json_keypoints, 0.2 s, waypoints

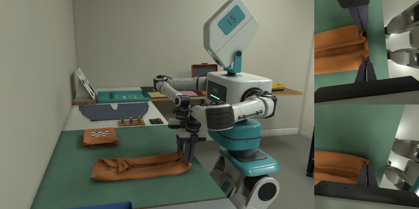R 298 -57 844, 6 13 -99, -100 1 -6, 4. L 304 71 843, 6 -12 -99, -100 0 -6, 5. Base. Camera 709 1150 1416, -22 -94 -25, -97 23 1
{"right": {"points": [291.1, -72.6, 962.7, 309.9, -57.6, 844.6, 286.4, -57.3, 843.2]}, "left": {"points": [296.5, 85.5, 962.3, 291.4, 70.9, 842.6, 316.0, 70.9, 844.1]}, "base": [0.0, 0.0, 0.000]}

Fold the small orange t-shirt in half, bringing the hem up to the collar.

{"right": {"points": [290.2, -72.3, 966.0, 307.3, -57.8, 847.7, 287.4, -57.9, 846.5]}, "left": {"points": [297.0, 85.1, 965.3, 294.0, 70.5, 845.8, 314.0, 70.5, 847.0]}}
